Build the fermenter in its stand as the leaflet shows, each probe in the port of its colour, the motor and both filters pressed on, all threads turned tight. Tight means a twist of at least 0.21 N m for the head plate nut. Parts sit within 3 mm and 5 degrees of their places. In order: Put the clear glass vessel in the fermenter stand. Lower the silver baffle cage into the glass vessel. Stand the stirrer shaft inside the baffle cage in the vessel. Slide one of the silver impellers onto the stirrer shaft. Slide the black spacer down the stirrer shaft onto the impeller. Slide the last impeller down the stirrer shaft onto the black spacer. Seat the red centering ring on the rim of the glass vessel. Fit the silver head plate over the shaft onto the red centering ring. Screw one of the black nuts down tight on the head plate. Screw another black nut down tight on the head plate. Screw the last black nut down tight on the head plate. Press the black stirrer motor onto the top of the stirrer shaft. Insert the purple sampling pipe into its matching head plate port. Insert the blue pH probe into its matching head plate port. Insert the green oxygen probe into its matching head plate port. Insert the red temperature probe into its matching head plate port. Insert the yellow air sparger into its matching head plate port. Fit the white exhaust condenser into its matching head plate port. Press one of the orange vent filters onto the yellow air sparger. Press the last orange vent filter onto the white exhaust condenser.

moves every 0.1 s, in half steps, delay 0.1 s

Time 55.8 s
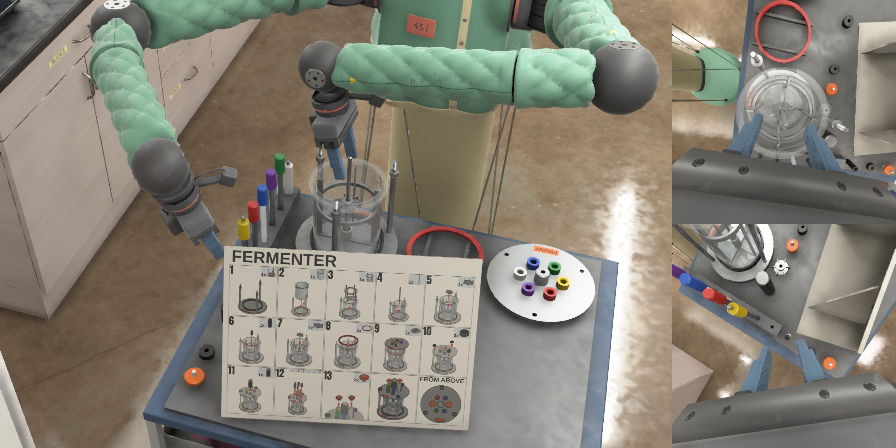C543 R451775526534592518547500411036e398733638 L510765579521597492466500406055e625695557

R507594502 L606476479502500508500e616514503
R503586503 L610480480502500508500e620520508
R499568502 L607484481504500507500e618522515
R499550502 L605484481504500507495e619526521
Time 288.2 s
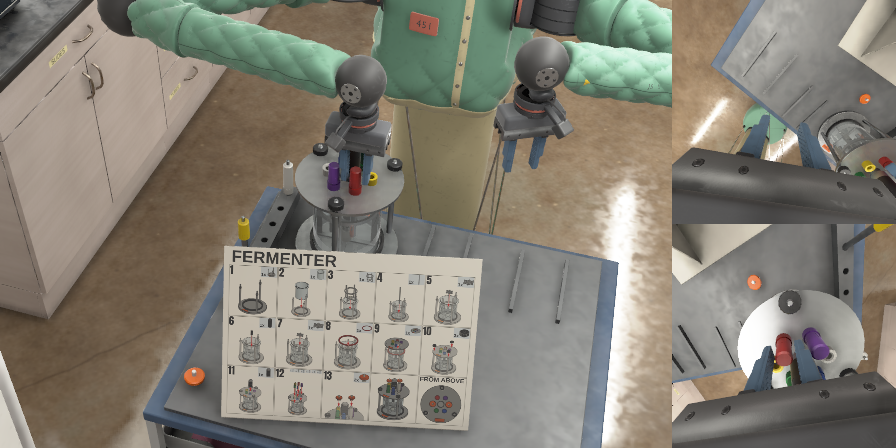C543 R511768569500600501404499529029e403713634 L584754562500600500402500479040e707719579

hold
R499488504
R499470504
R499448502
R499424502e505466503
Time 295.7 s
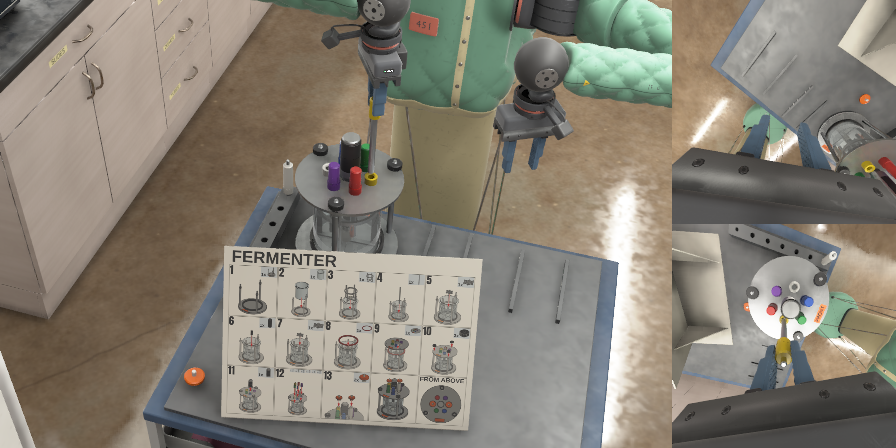C543 R519733576500600500478499597020e410686638 L584754562500600500402500479040e707719579

R499498504
hold
hold
hold
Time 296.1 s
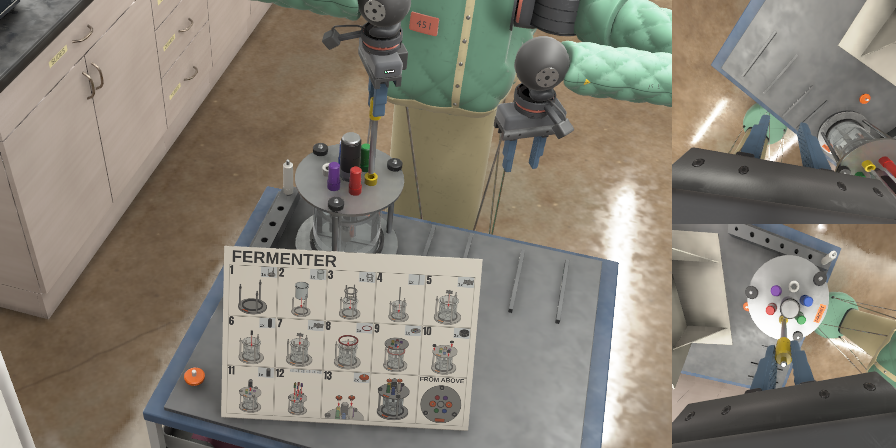C543 R519733576500600500477500597020e410687638 L584754562500600500402500479040e707719579

hold
R497498503
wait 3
R497500505
R499504504
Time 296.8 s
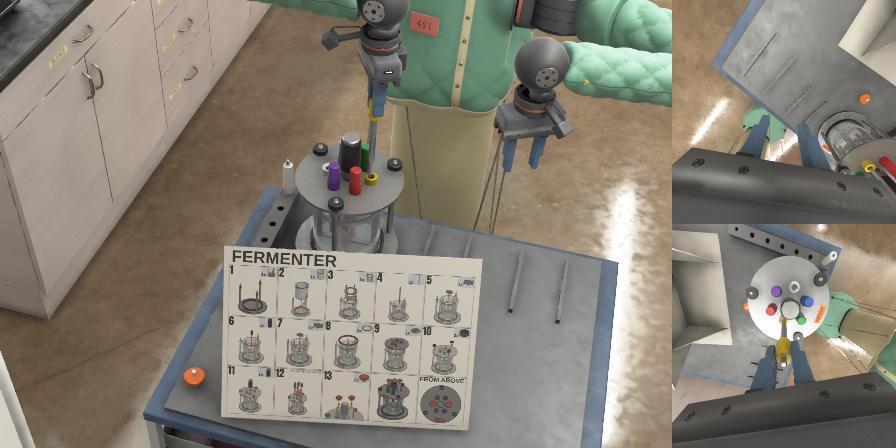C543 R519733576500600500477500597020e409687638 L584754562500600500402500479040e707719579

R499508504
R499512504
R499518502499500498500
R499524502
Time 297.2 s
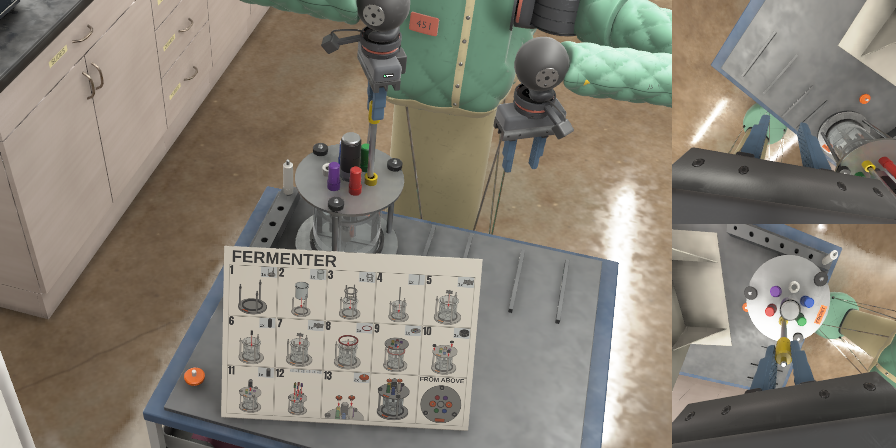C543 R519736576500600500477500597020e409689638 L584754562500600500402500479040e707719579

R497542505
R497558505
R499570504
R499574502e500534484
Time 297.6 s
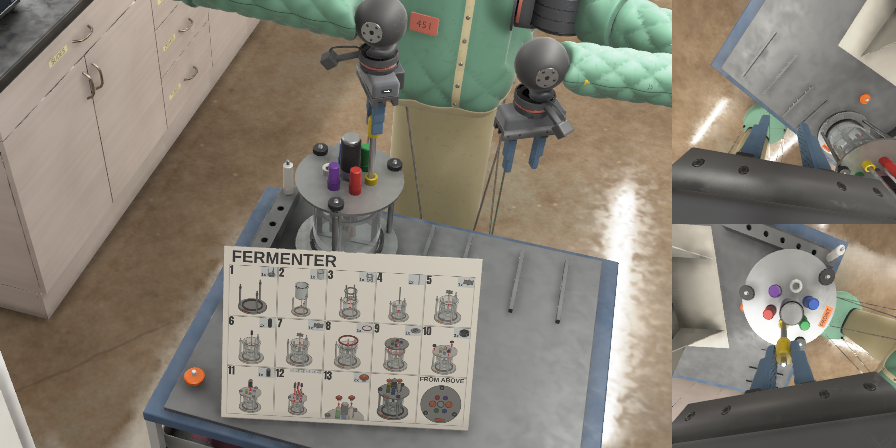C543 R519745576501600500477500597020e408693637 L584754562500600500402500479040e707719579

R499568502
R499560504
R497548505
R497534505
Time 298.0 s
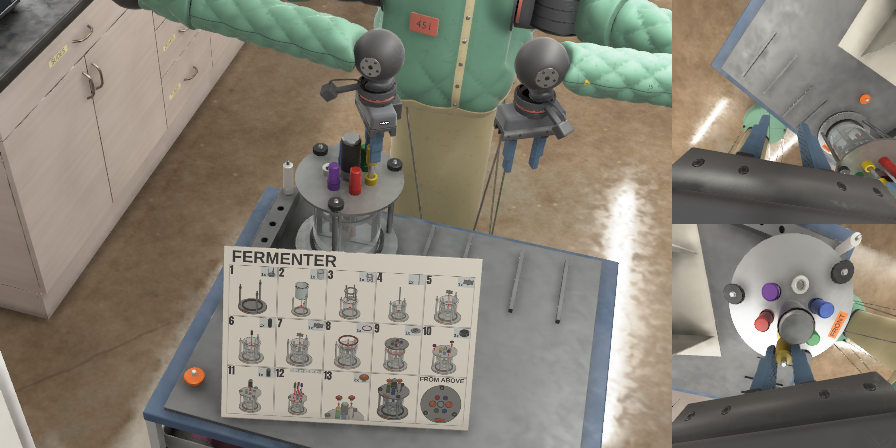C543 R519761576500600500477500597020e407699635 L584754562500600500402500479040e707719579

R497524505
R497516505
hold
hold
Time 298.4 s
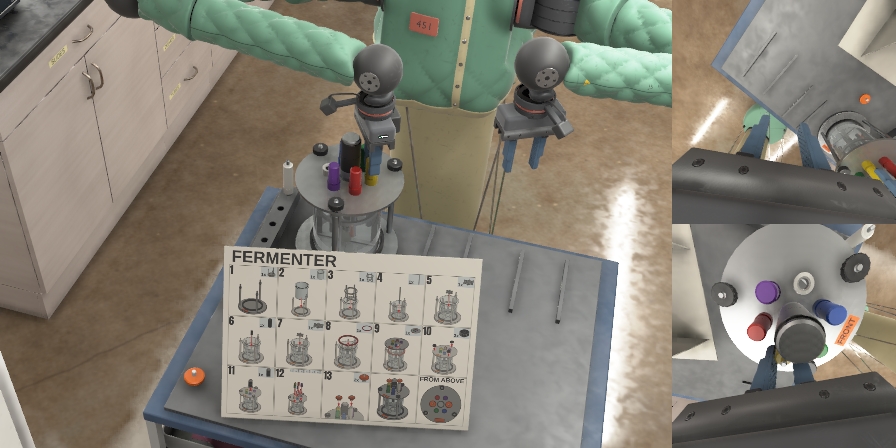C543 R519767576501600500477501597020e406703634 L584754562500600500402500479040e707719579

R497498503501502502510
R497498503500502500509
R497498503500500500500
hold
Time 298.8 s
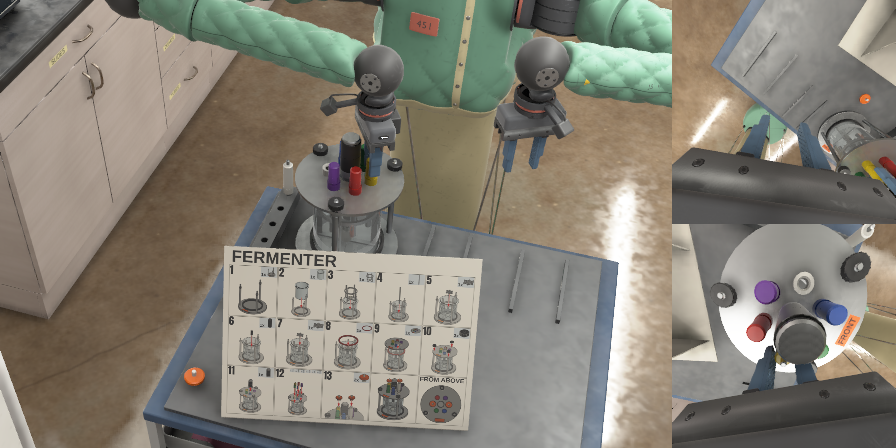C543 R519768576500600500478501598029e406703634 L584754562500600500402500479040e707719579

R499494502
R501480504
R501460504
R499436502
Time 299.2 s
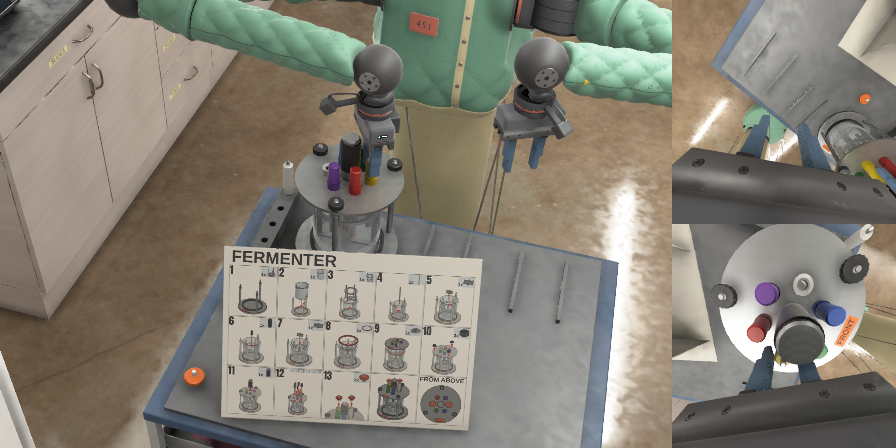C543 R518766576500600500478500597029e407702634 L584754562500600500402500479040e707719579

R497414505
R495400505e507458511
R487406512500500500503e503460518
R463442532
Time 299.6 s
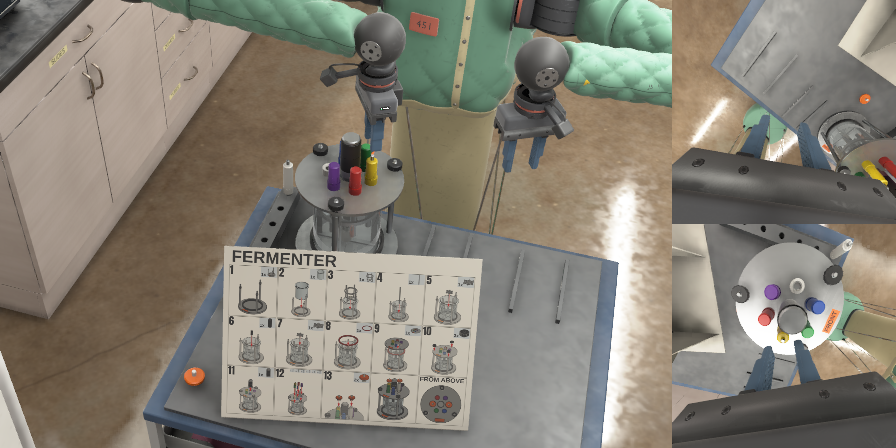C543 R518747577500600499478501597029e407692639 L584754562500600500402500479040e707719579

R437482553500500500504
R423512563
R423530563
R430550557
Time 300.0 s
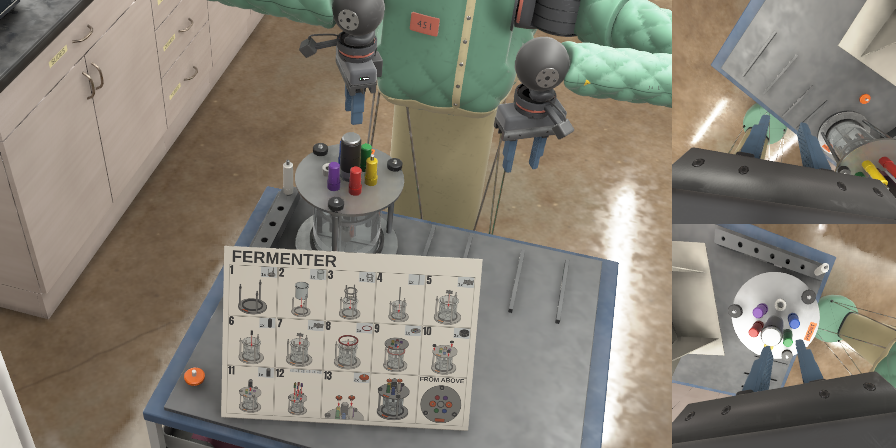C543 R507743586500600499478501597033e398694650 L584754562500600500402500479040e707719579

R439562553502500499503e453548560
R445566549e458546561
R446566547
R446574547
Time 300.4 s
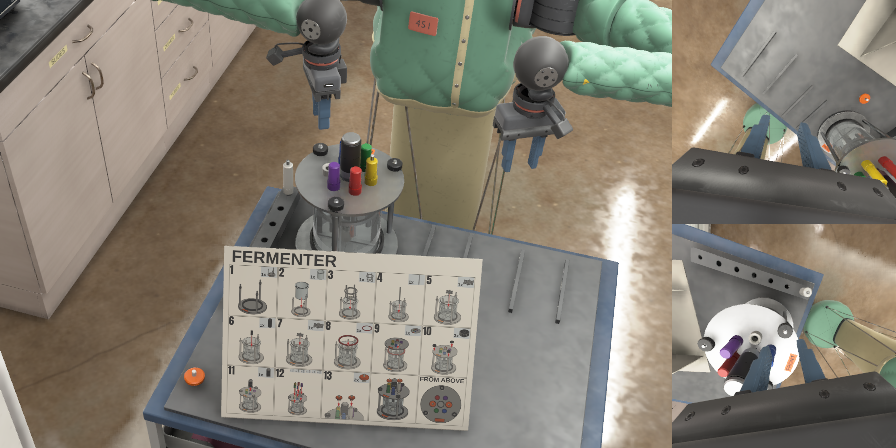C543 R492758599501600500478500597036e384707670 L584754562500600500402500479040e707719579

R449574544
R460572537
R469568531501500502503e482538534
R477554523e488524524
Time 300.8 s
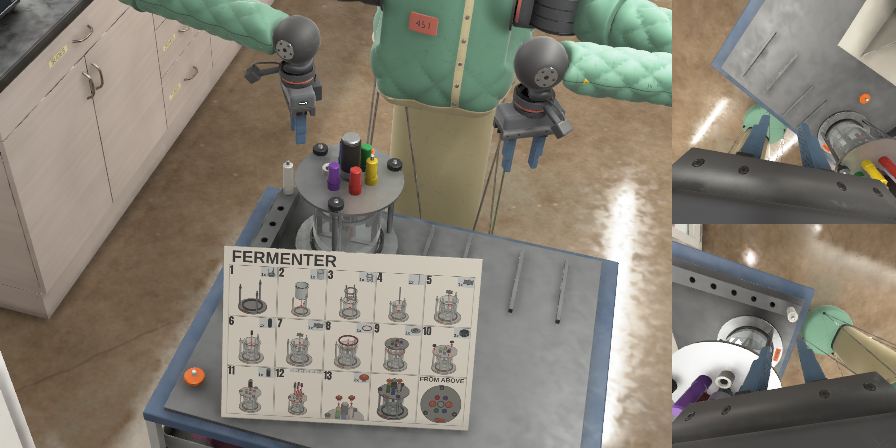C543 R482773607501600500478500598036e379715680 L584754563500600500402500479040e707719579

R483540515
R490526511
R494516508
R498506507
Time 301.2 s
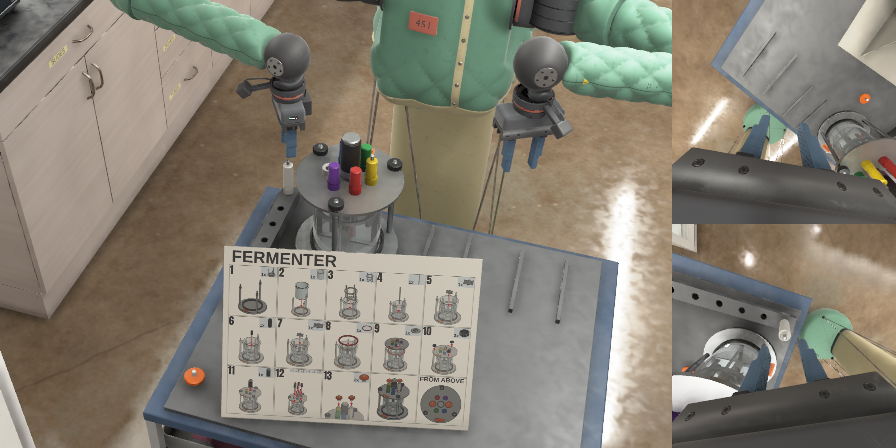C543 R478783610500600500478500597039e377720686 L584754562500600500402500479040e707719579

R499502504
hold
hold
hold
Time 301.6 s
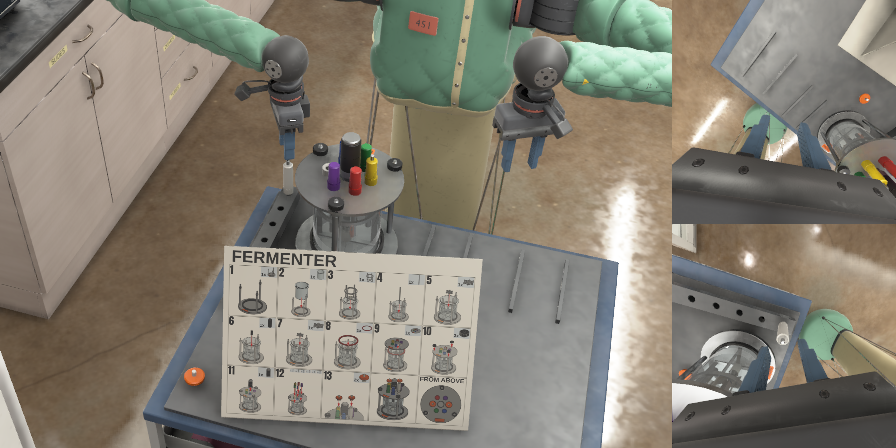C543 R477785611500600500478500597039e377721687 L584754562500600500402500479040e707719579

hold
R502496501
R504496501
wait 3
R502510501
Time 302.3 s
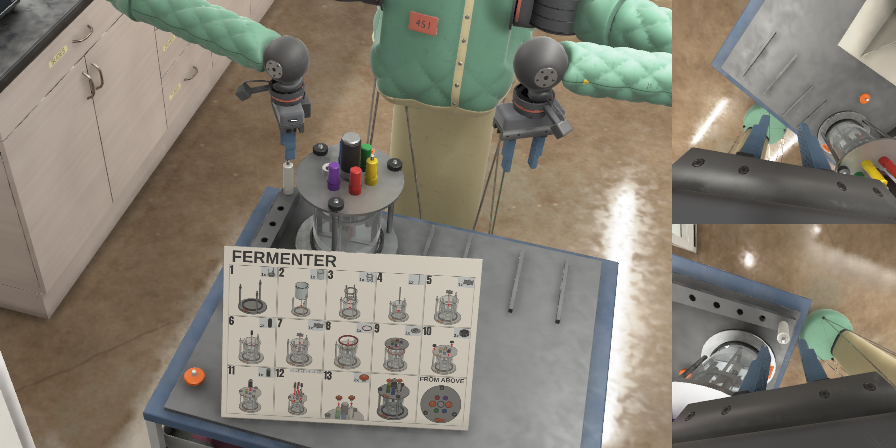C543 R478784611500600500478500597039e377721686 L584754562500600500402500479040e707719579

R504524501
R502536501
R502542501
R503540503
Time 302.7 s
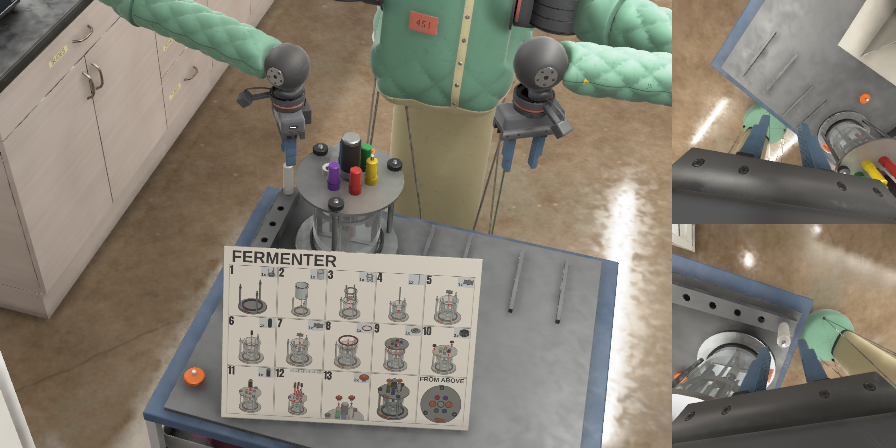C543 R478790611500600500478500597039e377723685 L584754562500600500402500479040e707719579

R501536504
R501530502e501510489
R501522502e503504489
R502510501
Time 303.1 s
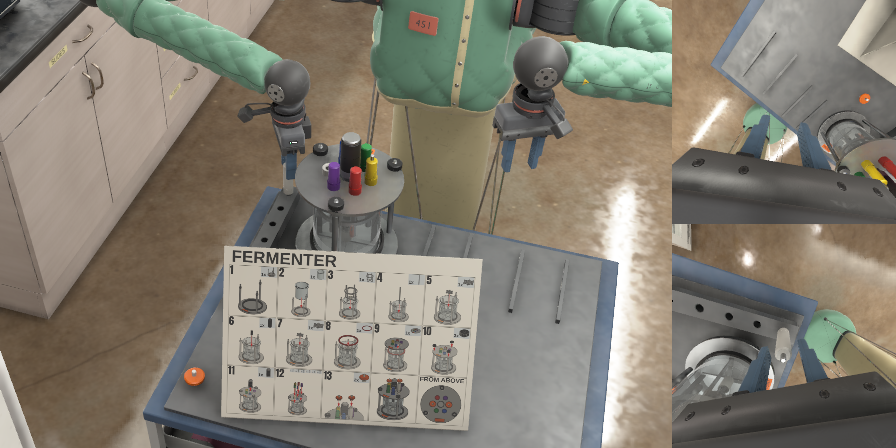C543 R478798611500600500478500597039e377726684 L584754562500600500402500479040e707719579

hold
hold
R501496502498500501461
hold
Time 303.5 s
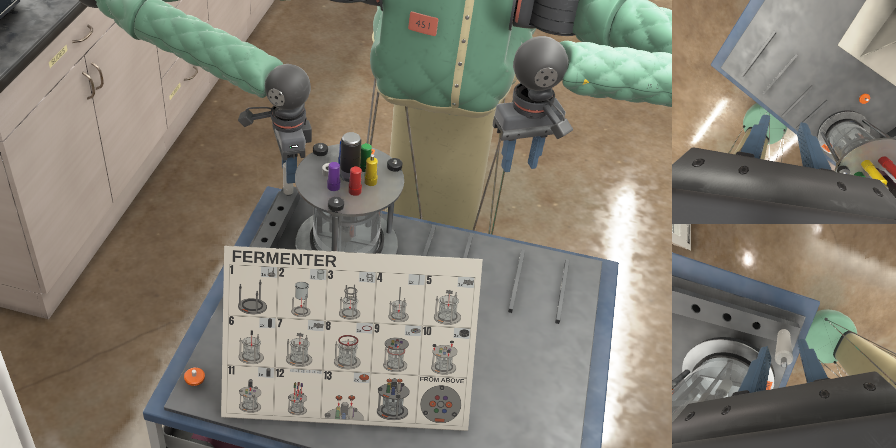C543 R478800611500600500478500597039e377726684 L584754562500600500402500479040e707719579

hold
R501498502
hold
hold
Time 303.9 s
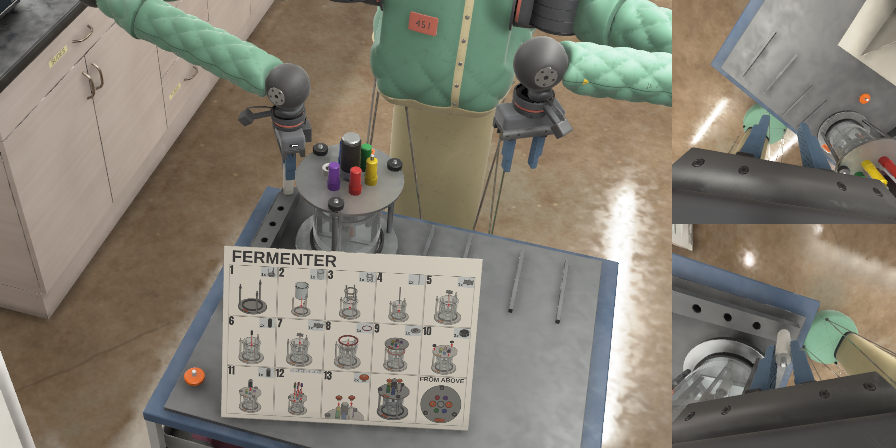C543 R478800611500600500478500597020e377726684 L584754562500600500402500479040e707719579

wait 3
R501480502
R501458502
R502430501
R504408499500500500500e503466497
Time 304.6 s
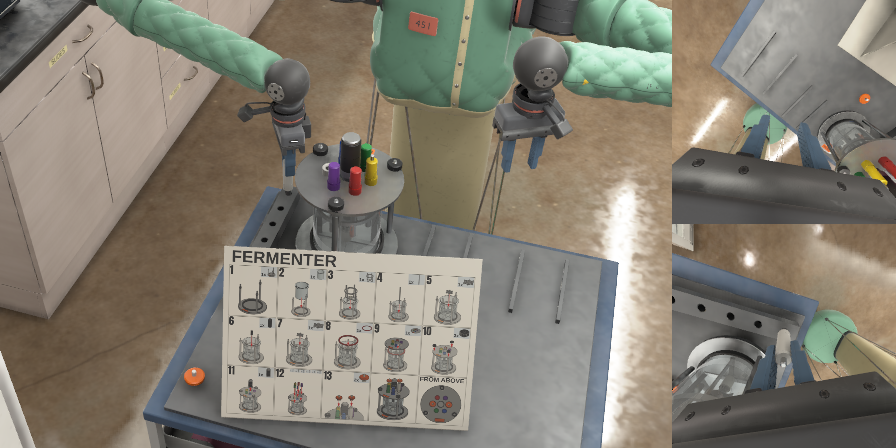C543 R478796611500600500478500597020e377725685 L584754562500600500402500479040e707719579

R510396491e509456485
R518396481e515454469
R522398474e519454460
R525398469e521454455
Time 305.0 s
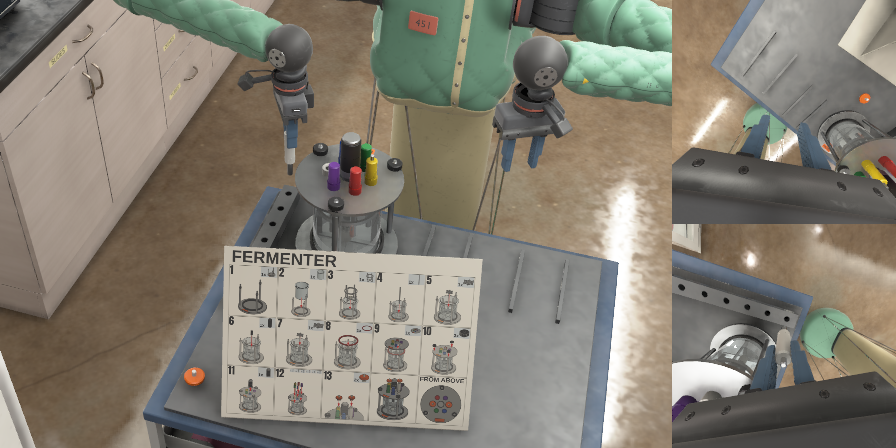C543 R480775608500600500478500597020e378716683 L584754563500600500402500479040e707719579

R527398468e525454452
R529402468e527452452
R533408460e533450444
R539414451e539454434
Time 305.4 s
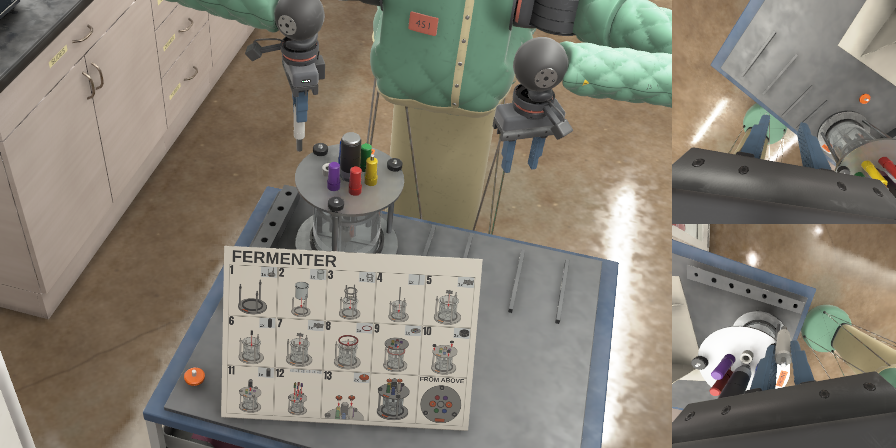C543 R485753601500600500478500597020e383705675 L584754562500600500402500479040e707719579

R547426440e546458424
R550442437e548464423
R544482445e541482434
R532522463
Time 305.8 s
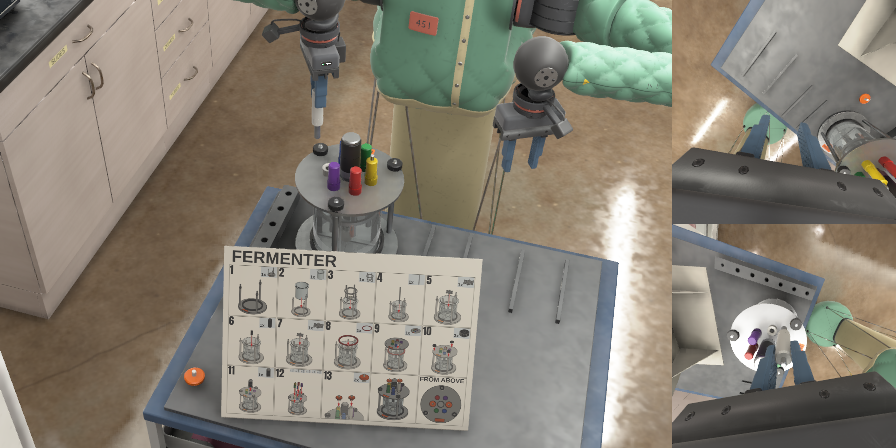C543 R495737588500600500478500597020e392695660 L584754562500600500402500479040e707719579

R514544482
R501546498
R497536505
R497520505
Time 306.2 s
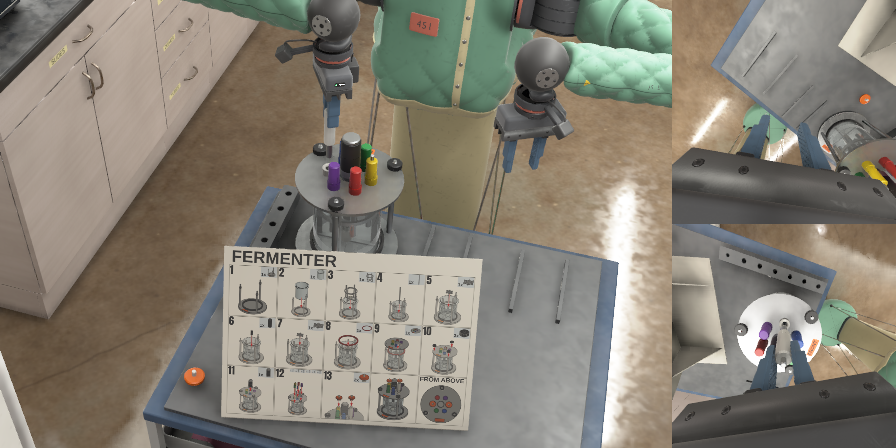C543 R499745582500600500478500597020e395697654 L584754562500600500402500479040e707719579

R499510504
R501502502
R501498502
hold
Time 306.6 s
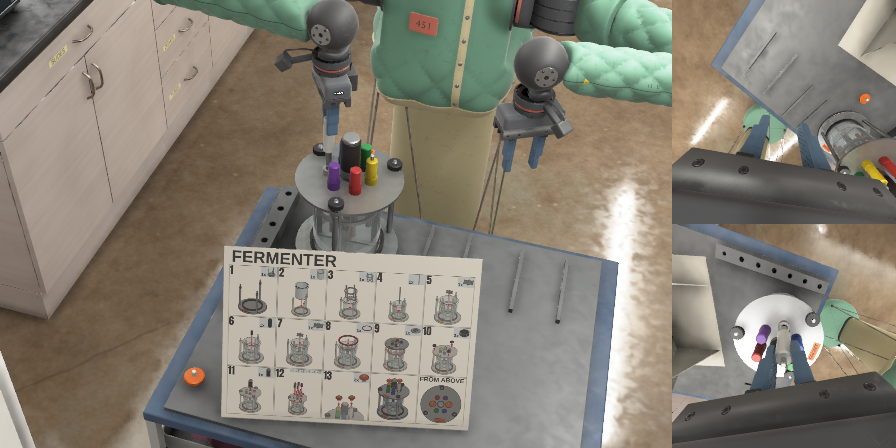C543 R499749582500600500478500597020e395698653 L584754562500600500402500479040e707719579

hold
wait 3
R497498503
hold
hold
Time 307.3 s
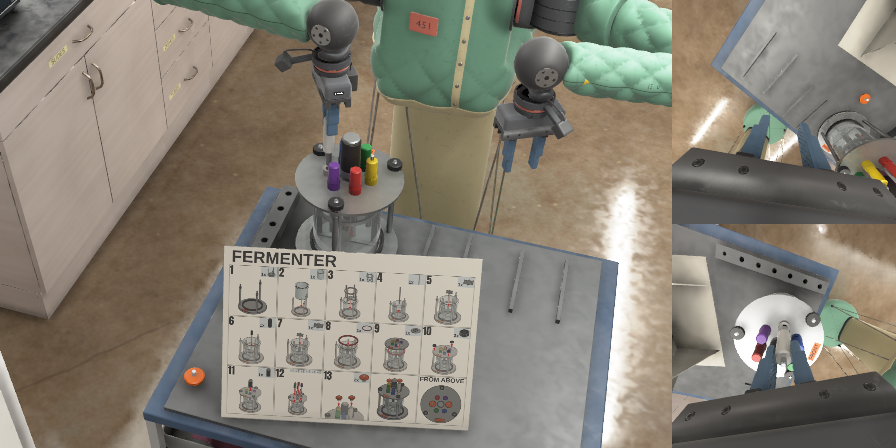C543 R498749582500600500478500597020e394699654 L584754562500600500402500479040e707719579

hold
R501500504
R503504503
R503508503
R501512504
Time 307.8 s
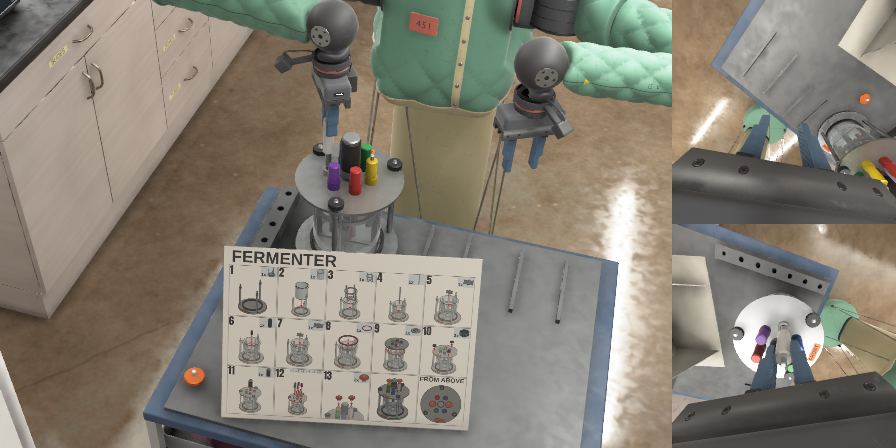C543 R499750582500600500478500597020e394699653 L584754562500600500402500479040e707719579

R501516504
R499520504
R499526502
R499528502
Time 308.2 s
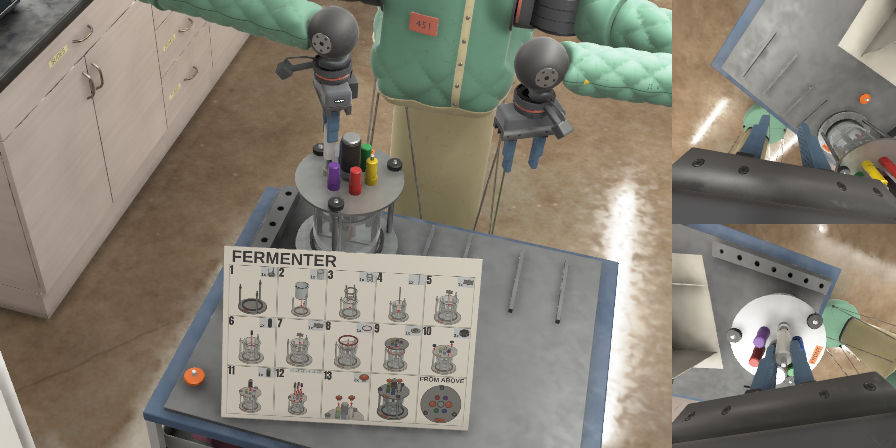C543 R499754582500600499478501597020e394701653 L584754562500600500402500479040e707719579

R499522504
R499514504e502506493
R501504502
hold
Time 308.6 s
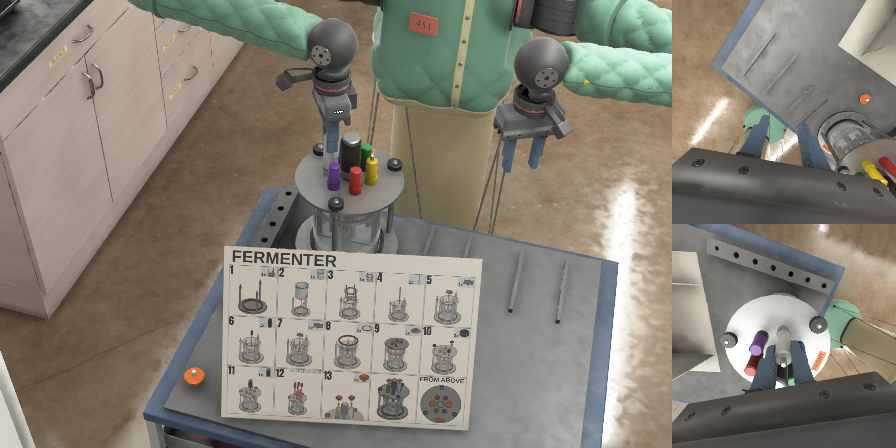C543 R499759582500600499478501597020e394703653 L584754562500600500402500479040e707719579

R499498502
hold
R499498504499500498510
R499498504500500500509
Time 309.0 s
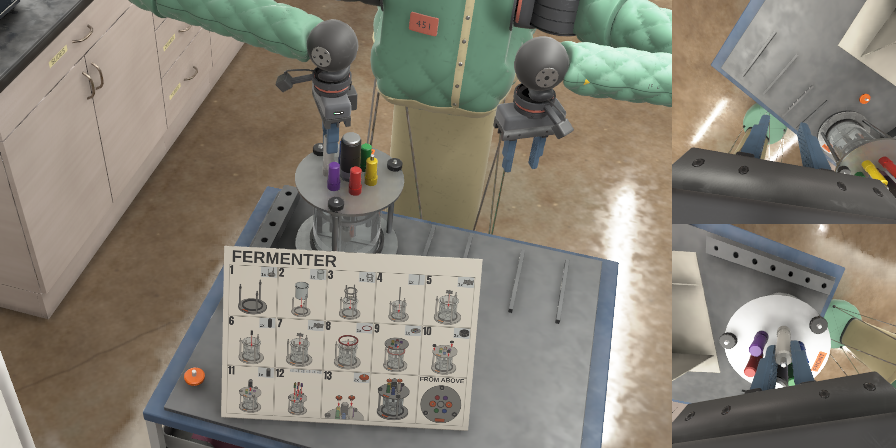C543 R499759582500600500478500597020e394703653 L584754562500600500402500479040e707719579

hold
hold
R501494502
R501478502
